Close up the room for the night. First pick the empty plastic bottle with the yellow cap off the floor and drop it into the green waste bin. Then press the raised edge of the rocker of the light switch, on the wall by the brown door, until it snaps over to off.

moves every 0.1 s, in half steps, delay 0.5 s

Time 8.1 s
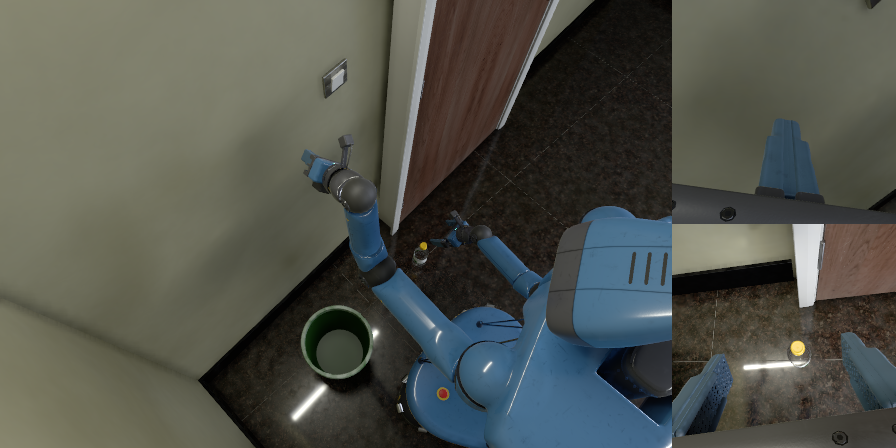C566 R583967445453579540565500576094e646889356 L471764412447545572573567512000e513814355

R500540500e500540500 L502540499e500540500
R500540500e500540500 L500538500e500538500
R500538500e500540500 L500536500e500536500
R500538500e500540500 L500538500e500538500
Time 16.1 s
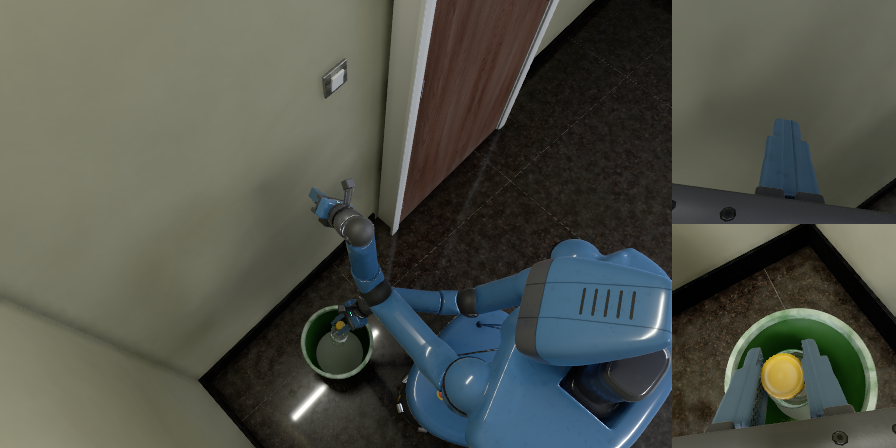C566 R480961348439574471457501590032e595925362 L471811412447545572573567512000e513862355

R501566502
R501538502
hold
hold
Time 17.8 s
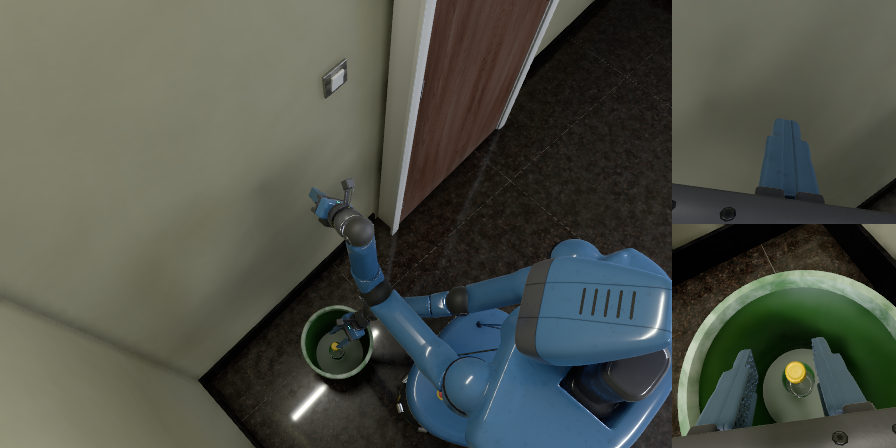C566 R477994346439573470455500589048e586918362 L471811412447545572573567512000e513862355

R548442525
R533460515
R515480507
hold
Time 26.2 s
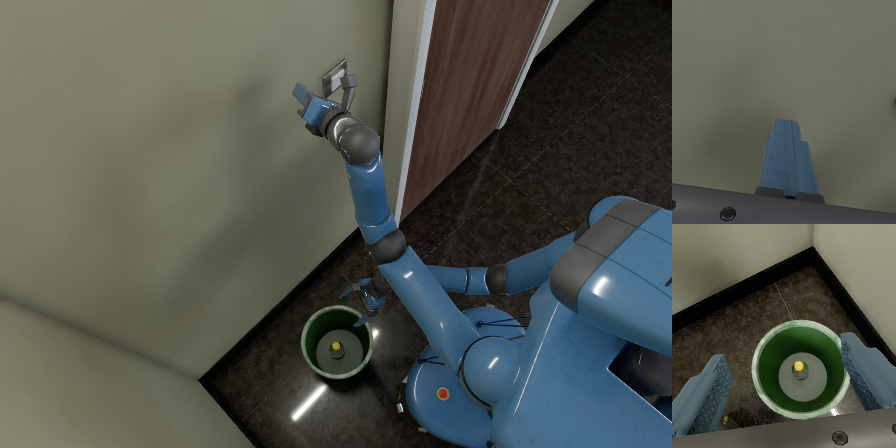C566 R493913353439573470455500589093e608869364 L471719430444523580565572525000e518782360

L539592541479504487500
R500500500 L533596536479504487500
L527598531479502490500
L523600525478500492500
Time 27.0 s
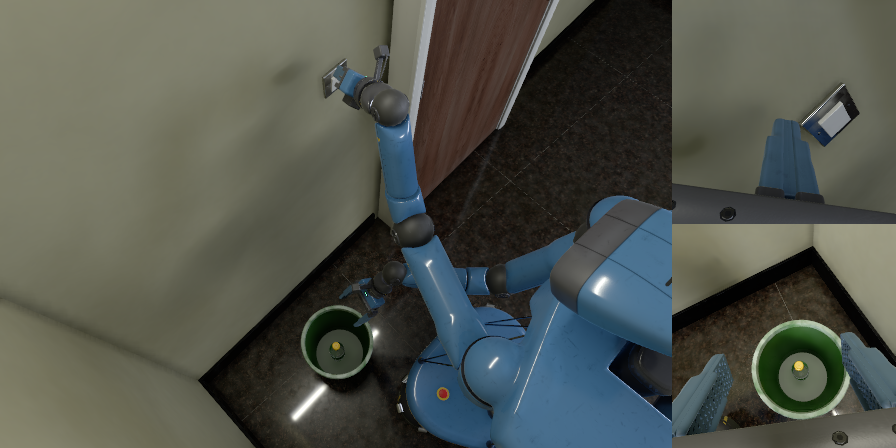C566 R493913354439573470455500589093e608869364 L492740454454545577575566506000e534780368

hold
hold
hold
hold
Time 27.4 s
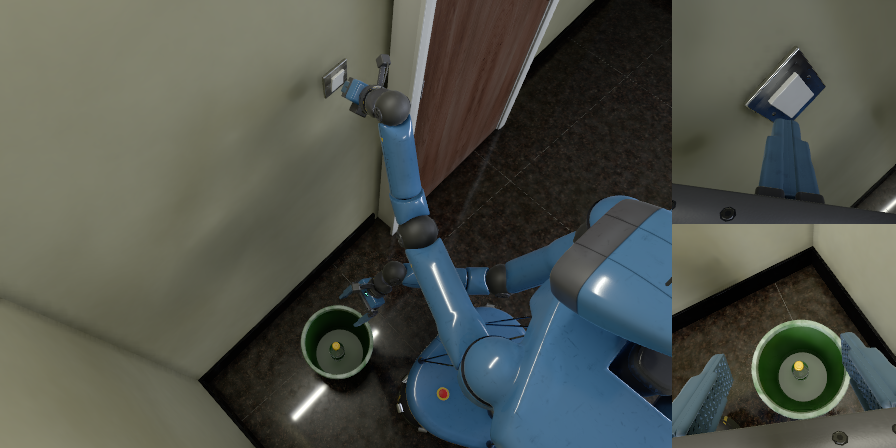C566 R493913354439573470455500589093e608869364 L496760458457557570578562497000e538788370

L500496500
hold
hold
hold
L495516515
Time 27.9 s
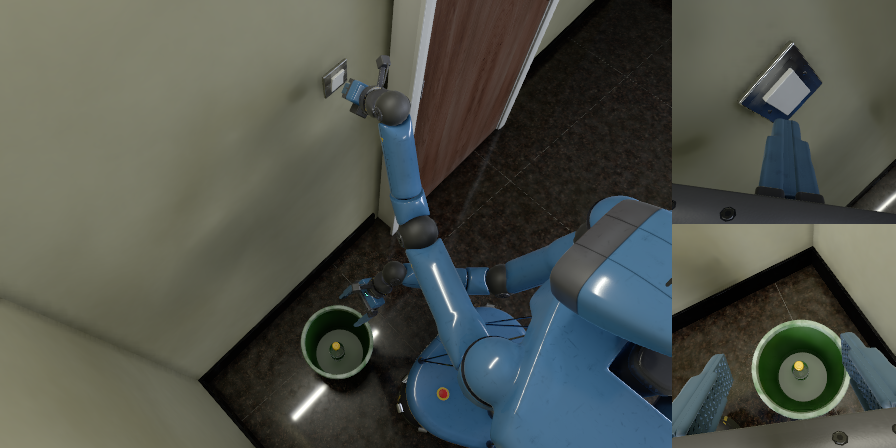C566 R493913354439573470455500589093e608869364 L496760458457557570578562497000e538788370

L491532532
L486540544
L485536545
L483522535
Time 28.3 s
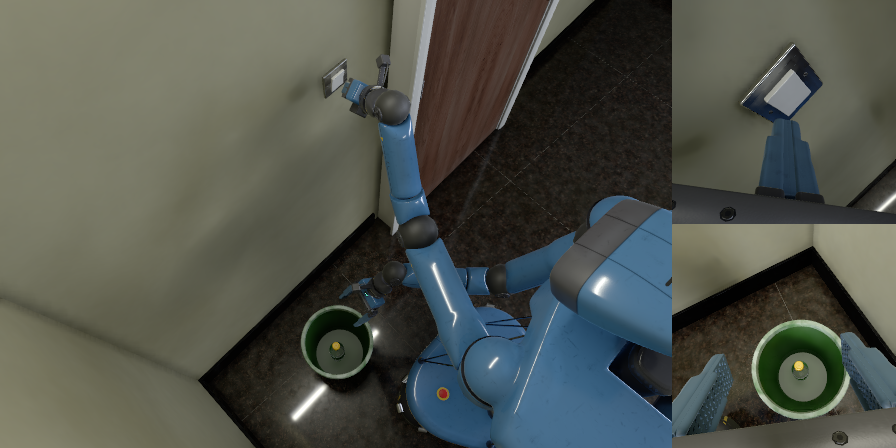C566 R493913354439573470455500589093e608869364 L496759458457557570578562497000e538788370

L482508524
L483498517
L486498514
L488500511
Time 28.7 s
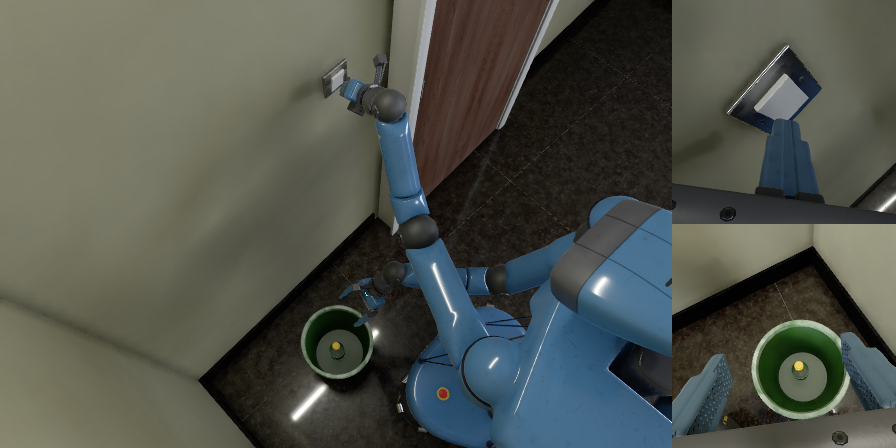C566 R493913354439573470455500589093e608869364 L494765464457557570578562497000e538788370

hold
hold
L505500494
L521500478502498501540
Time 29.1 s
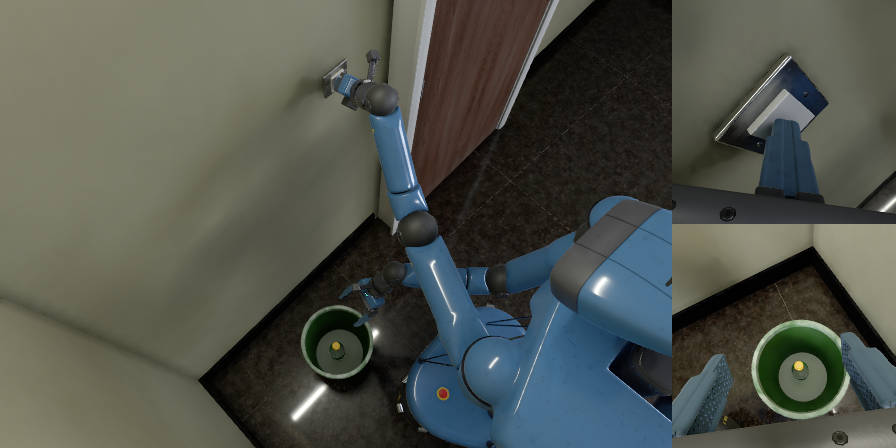C566 R493913353439573470455500589093e608869364 L490768471457558570578562497000e537781369

L541504461500498500540
L554506446500500500540
R501498498 L561506441500500500540
L559508443500500500540
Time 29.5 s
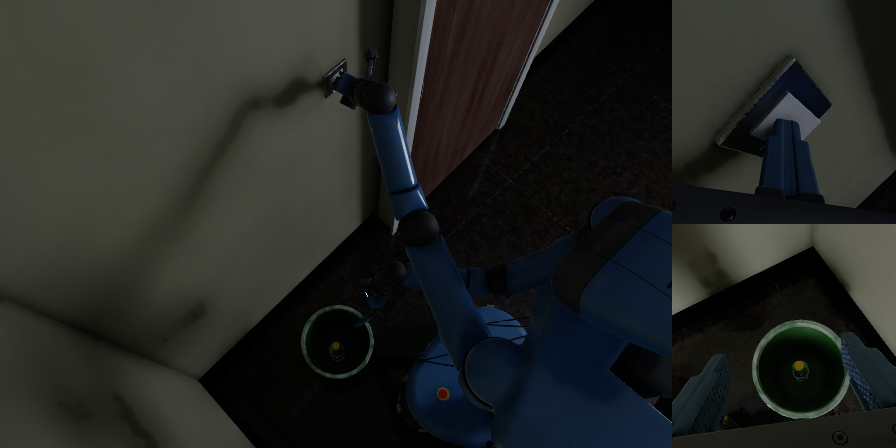C566 R493913353439573470455500589093e608869364 L490768471457558570578562497000e537781369

L547508454500500500540
L534508466498500499540
R500500500 L518504482498500499529
hold
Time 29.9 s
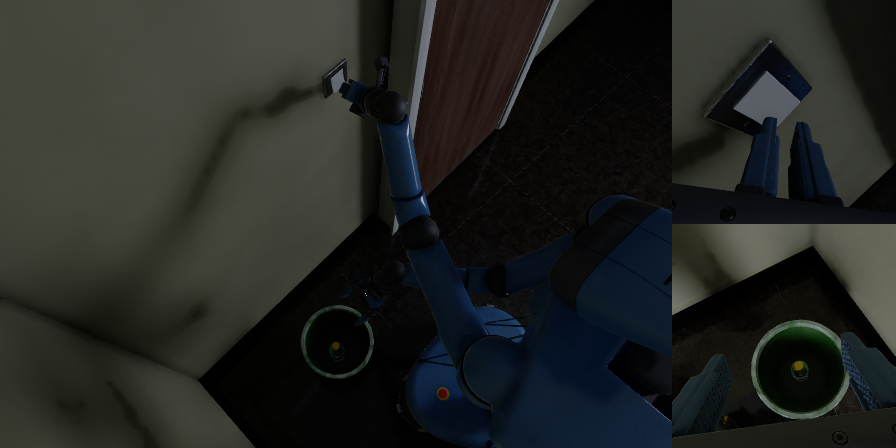C566 R493913354439573469455500589093e608869364 L497769464457557570578562497021e540793370

hold
hold
hold
hold
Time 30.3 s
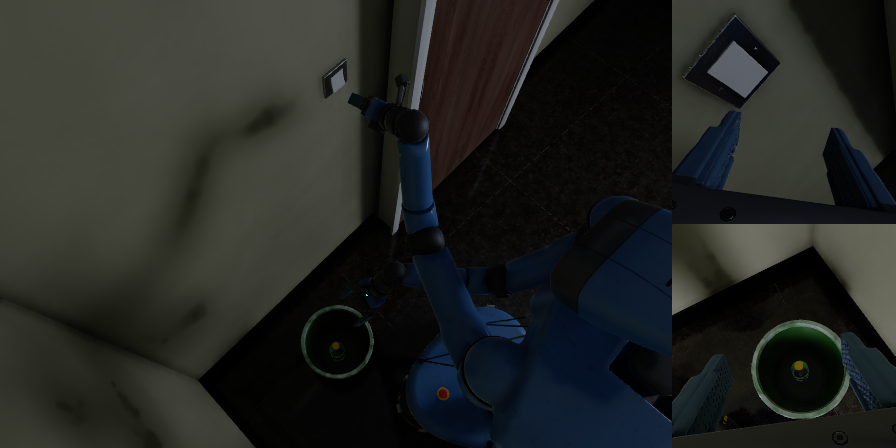C566 R493913354439573470455500589093e608869364 L508771453457557570578562498079e544804370

hold
hold
hold
hold
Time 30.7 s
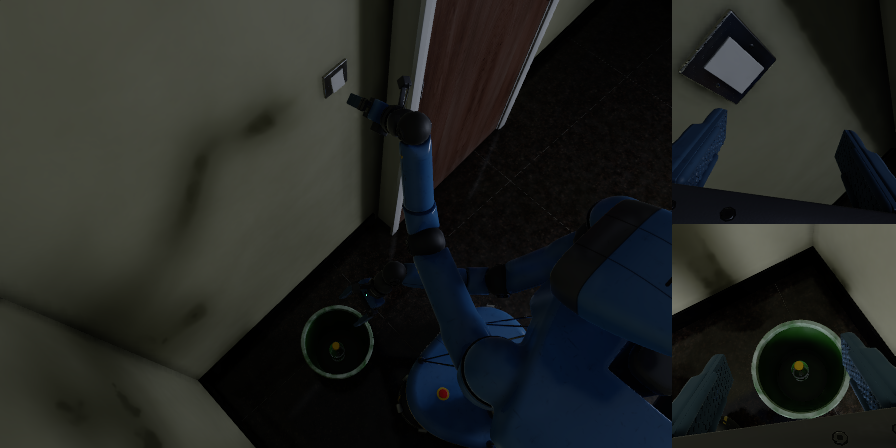C566 R493913354439573470455500589093e608869364 L508771453457557570578562497094e545804370

hold
hold
hold
hold
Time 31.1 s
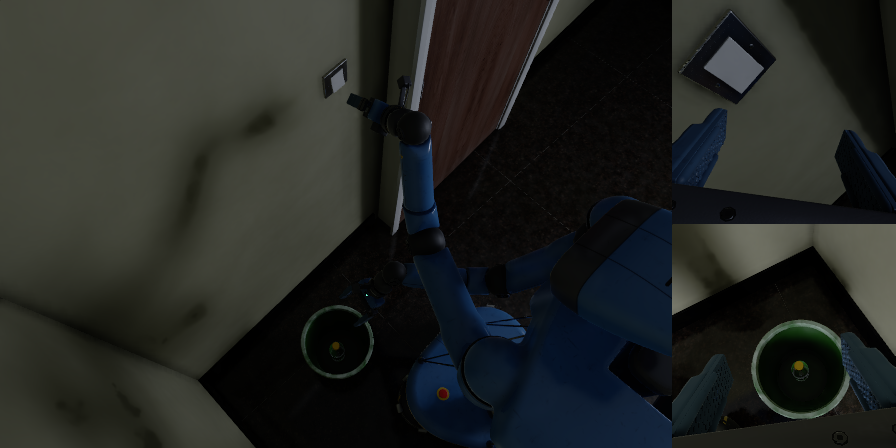C566 R493913354439573470455500589093e608869364 L508771453457557570578562497094e545804370

done
